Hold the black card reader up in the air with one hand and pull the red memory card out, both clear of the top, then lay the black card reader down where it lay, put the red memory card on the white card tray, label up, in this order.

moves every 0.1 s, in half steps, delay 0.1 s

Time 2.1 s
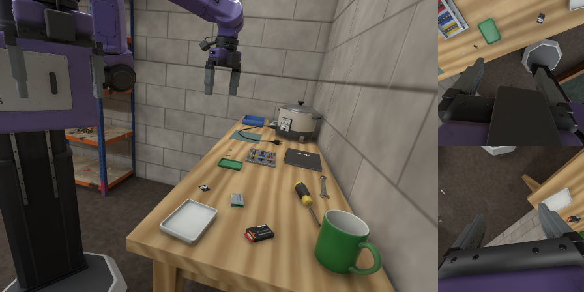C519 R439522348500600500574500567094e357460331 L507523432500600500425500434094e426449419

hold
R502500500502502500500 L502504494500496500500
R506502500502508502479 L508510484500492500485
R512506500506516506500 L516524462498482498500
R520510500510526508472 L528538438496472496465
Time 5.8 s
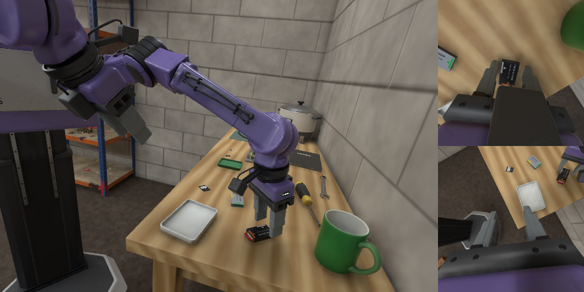C519 R469537350534578553585500447045e367483315 L541586356516599507541500409047e462505390

L500518500
hold
L500504500
hold
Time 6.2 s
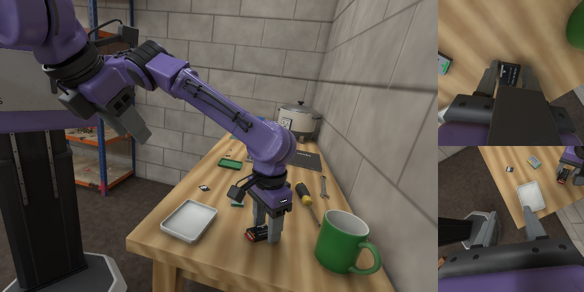C519 R469537350534578553585500447045e367483315 L541589356516599507541500409047e463507390

hold
L498500500500500500460
L500500500500500500460
L500500500500500500466
hold
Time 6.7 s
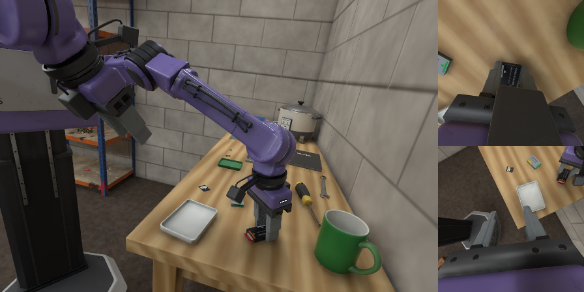C519 R469537350534578553585500447045e367483315 L541589356516599507541500409034e463507390

R506502500502504500500 L500492500
R516506500504508498500 L500480500
R538512502508516496500e516530494 L496456500
R564520502512526492500e526544496 L488428500498500504500e482454496
R586528504514536488500 L468406502496500512500
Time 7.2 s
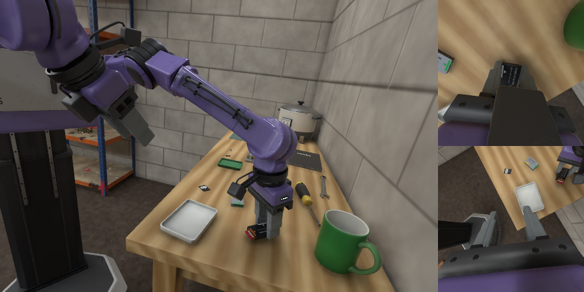C519 R474538350539576553580500440045e370486314 L540583356516599507541500409034e461503390

R600534502516542484500 L440392504492500522500
R606536502516544482500e544560512 L416400506488498530500
R610536502516546482500 L404418506486498534500
R608534502514544480500 L416446506488500530500
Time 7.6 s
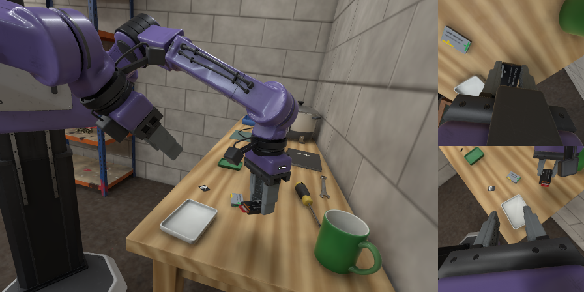C519 R491544350557567548564501423045e377496317 L529567357502600500542499409034e455488391

R606534502512544480500 L442472504492500522500
R592530502510538482500 L468490502496500514500
R572524502508530486500
R546514500504520490500
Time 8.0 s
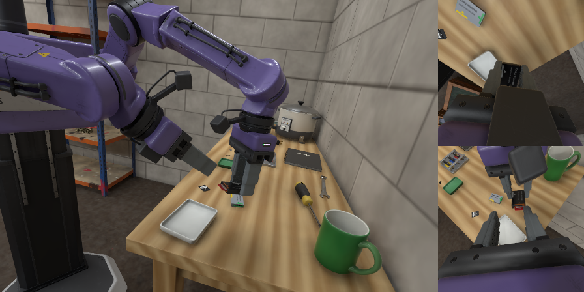C519 R506549351571559539548501412045e385503323 L522563357493600497542500409034e454482393

R522506500502512494500
hold
hold
hold
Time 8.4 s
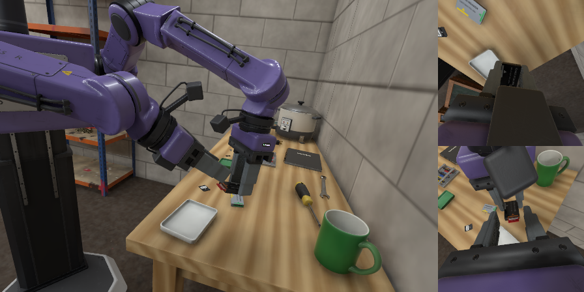C519 R510550351575556535542501409045e386504325 L521563357492600497542500409034e454482393

hold
R504506500
R506514500500500498496
R510528504
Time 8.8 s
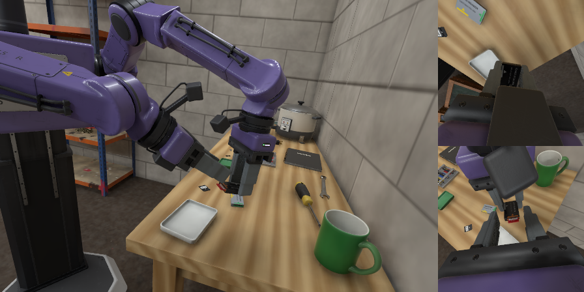C519 R510552351576556535541501409041e386505325 L521563357492600497542500409034e454482393

R512538506500500498492 L500500500
R514536506
R512528504
R510516504
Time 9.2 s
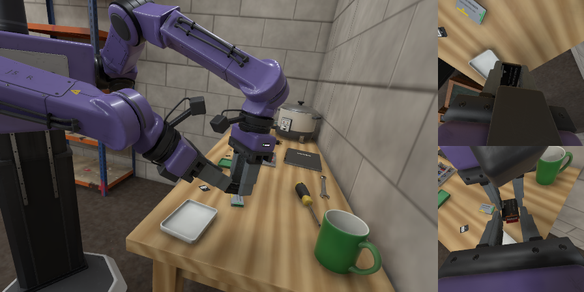C519 R512557352576555535541500409033e388510327 L522563357492600497542500409034e454482393

R506508504
hold
hold
hold
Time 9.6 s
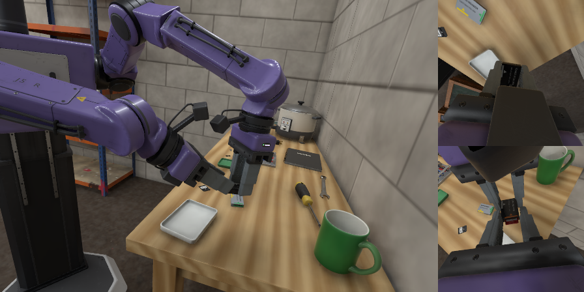C519 R513558352576555535541500409033e389511328 L522563357492600497542500409034e454482393

R500500500500500500467
hold
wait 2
R498500498
R496498498
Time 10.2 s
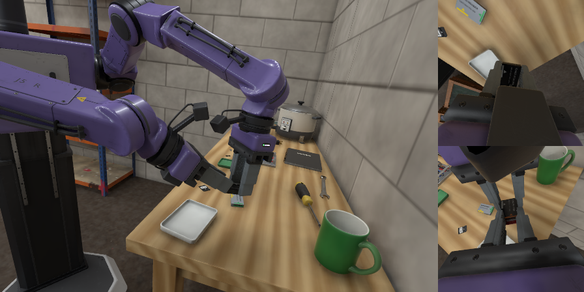C519 R513558352576555535541500409023e389511328 L521563357492600497542500409034e454482393

R492498496
R488496494
R482494490
R474492488
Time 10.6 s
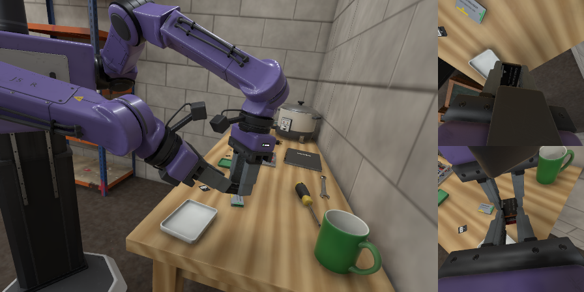C519 R512557352576555535541500409023e388510326 L521563357492600496541500409034e454482393

R470490486
R466490484
R468492486
R476494490
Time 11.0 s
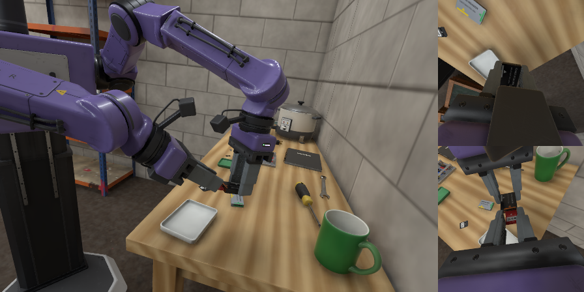C519 R507556349576555534541500409023e384506321 L521563357492600497542500409034e454482393

R484496494
hold
hold
hold
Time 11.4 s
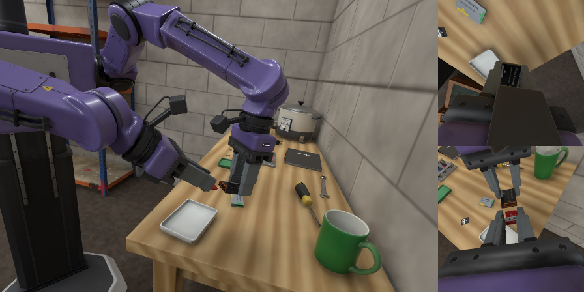C519 R505556348576555535541500409023e382505319 L522563357492600497542500409034e454482393

L508506500502500496500
R498502502 L522516500504500492500
R494512508500498498500 L544534498508500484500
R488528514500494496500 L566552498510500478500
R476554528502486494500 L580574496512502472500
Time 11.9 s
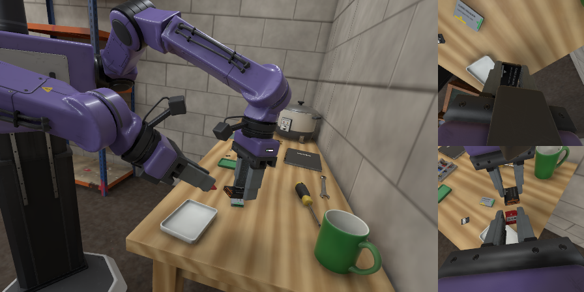C519 R503558350576554536543500410023e382506318 L529569357501600501542501409034e456488392

R466576538504480492500 L584588496512502470500
R460594544506478492500 L570594496510502474500
R462600542506480492500 L550588498506500480500
R470590534504484494500 L528570498
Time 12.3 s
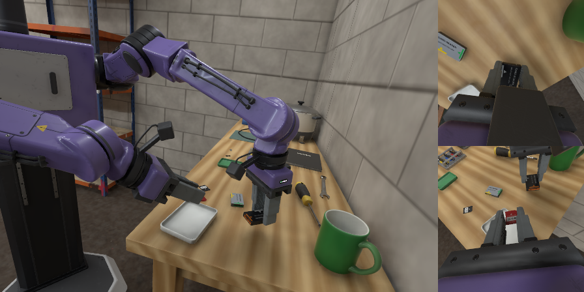C519 R498571356574551545552500415023e379519314 L539582356513599507541501409034e462502390

R480570522502490496500 L512548500
R490544512502494498500 L504526500500500496500
R496524504
R498510502
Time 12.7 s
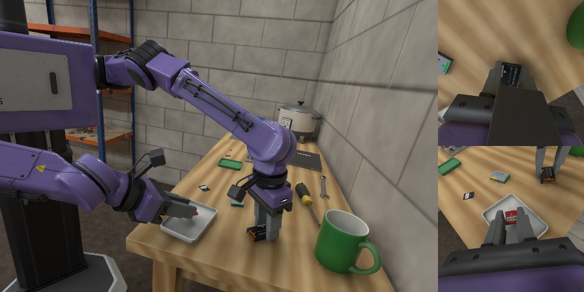C519 R496581359572549549556500417023e378529314 L541589356516598507541500409034e463506390

hold
hold
R500500500
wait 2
L500500500500500500519
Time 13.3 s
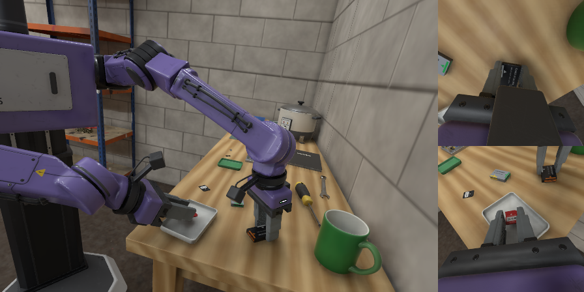C519 R496581359572548549556500417023e378529314 L541589356516598507541500409034e463506390

hold
hold
hold
R500502500 L498494502
R500504500 L498482502
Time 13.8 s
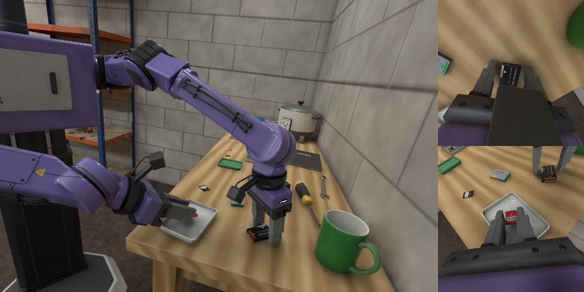C519 R496581359572548549556500417023e378529314 L541589356516598507541500409053e463506390

R500510500 L494456504e486470494
R498516498 L490424506e476450494
R498520498 L484398512e466430494
R498516498 L476386518e458418498
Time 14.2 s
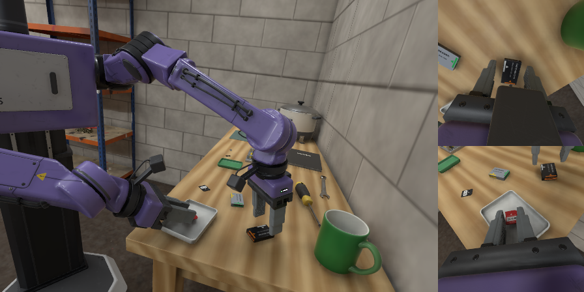C519 R496583358572549549556500417023e378531315 L540579357516598507541500409053e459499389

R498512500 L474402520e460428500
R500508502 L478434516
R500506502498500500500 L488466510
hold
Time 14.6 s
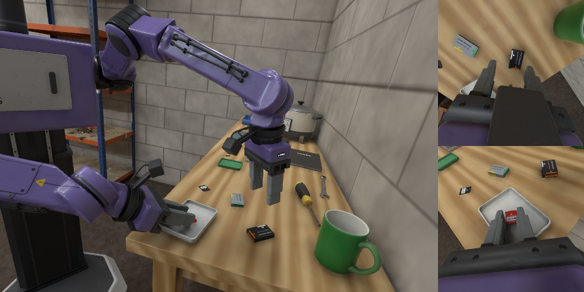C519 R495585358573548549556500417023e377533315 L536565360516598507541500409053e453489389

hold
hold
hold
R500502500500500500510
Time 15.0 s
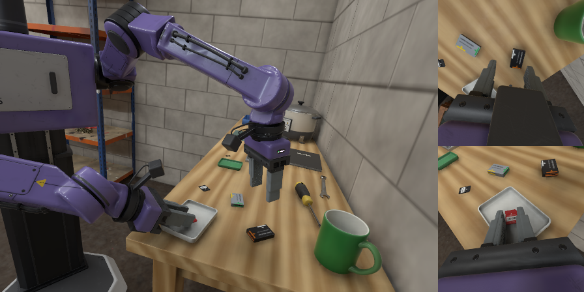C519 R495585358572548549556500417023e377533315 L536565360516598507541500409053e453489389

R500502500500500500507
L500500500
hold
R500498500
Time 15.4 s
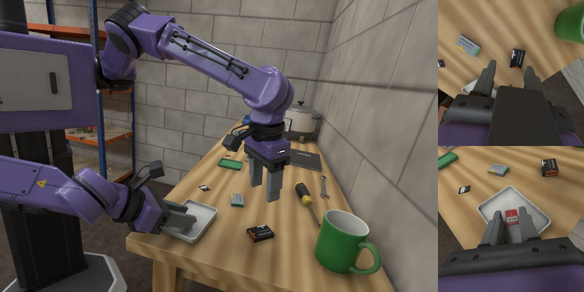C519 R496585358572548549556500417030e377533315 L536565360516598507541500409053e453489389

R500488500
R500474500500500500514e502472494
R498446500
R490422500
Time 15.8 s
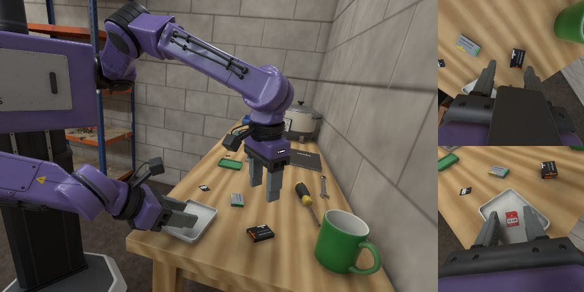C519 R496580358572548549556500417044e378529314 L536565360516598507541500409053e453489389

R476404500
R462402502
R460420502
R466446502
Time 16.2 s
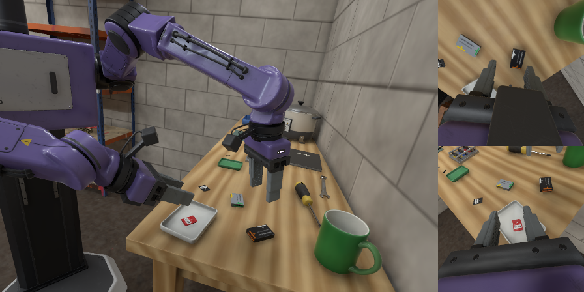C519 R490565358573548549556500417044e374515309 L536565360516598507541500409053e453489389

R480472502
hold
hold
R498500500
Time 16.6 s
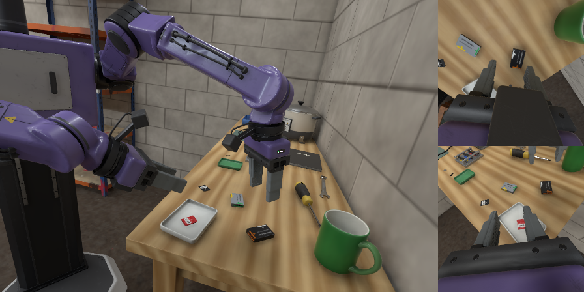C519 R488563359572548549556500417044e372512308 L536565360516598507541500409053e453489389

hold
hold
hold
hold
hold
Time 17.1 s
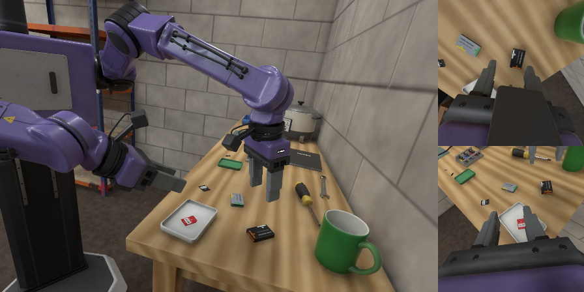C519 R488563359572548549556500417044e371512307 L536565360516598507541500409053e453489389

hold
hold
hold
hold
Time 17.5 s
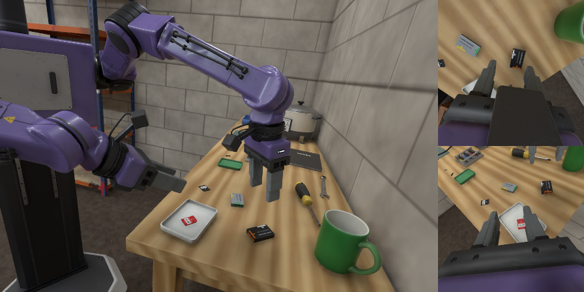C519 R488563359572548549556500417044e371512307 L536565360516598507541500409053e453489389

hold
hold
hold
hold
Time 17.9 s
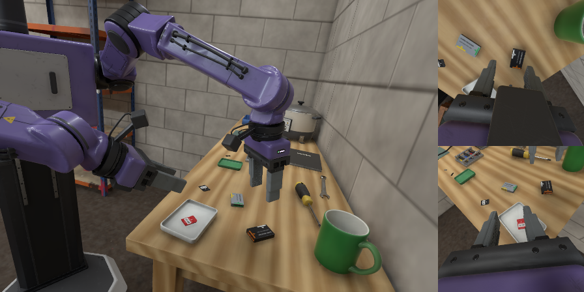C519 R488563359572548549556500417044e371512307 L536565360516598507541500409053e453489389

done
